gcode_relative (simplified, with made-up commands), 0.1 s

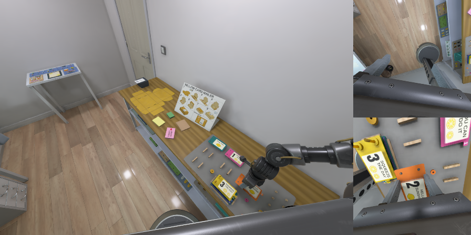R 281 -418 90, 0 0 -100, 55 -84 0, 60. L 348 467 570, 0 0 -100, 0 -100 0, 110. Base. Head -7 46. Camera 129 -10 819, 69 -9 -72, -12 -99 0

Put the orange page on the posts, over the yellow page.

T1 G91 G1 X3.2 Y19.7 Z7.1 A0.0 B0.0 C0.0 S58.9
